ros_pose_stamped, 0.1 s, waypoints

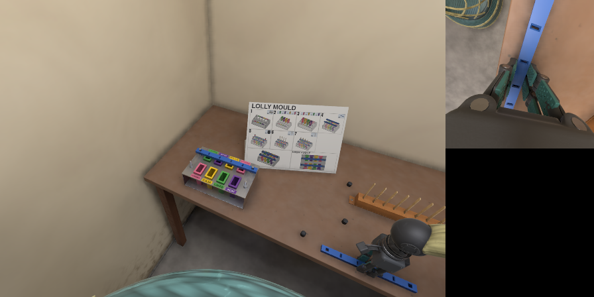R 505 -325 20, 0 1 -100, 100 -8 0, 21. Base. Camera 126 29 779, 66 26 -71, 37 -93 0
pose: {position: {x: 0.5051, y: -0.3250, z: 0.0205}, orientation: {x: -0.734, y: -0.679, z: -0.003, w: 0.002}}
gripper: {position: 0.0214}
base: {forward: 0.0000, left: 0.0000, turn_left: 0.000}

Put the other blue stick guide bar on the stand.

pose: {position: {x: 0.5115, y: -0.2956, z: 0.0665}, orientation: {x: -0.735, y: -0.678, z: -0.004, w: 0.000}}
gripper: {position: 0.0115}
